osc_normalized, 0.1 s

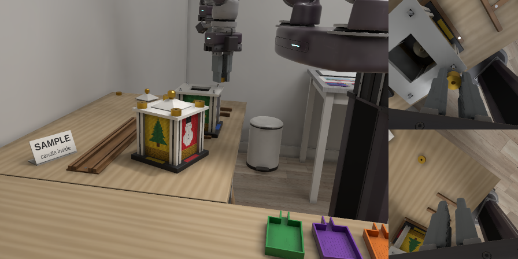R 303 -344 219, 0 0 -100, -86 -50 0, 13. L 306 -67 147, 0 0 -100, -88 -48 0, 20. Base. Camera 452 899 314, -7 -95 -32, -100 7 3

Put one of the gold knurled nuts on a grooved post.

[0.000, 0.000, 0.000, 0.000, 0.000, 0.000, 0.73, 0.011, -0.013, -0.015, 0.000, 0.000, 0.000, 1.00, 0.000, 0.000, 0.000]
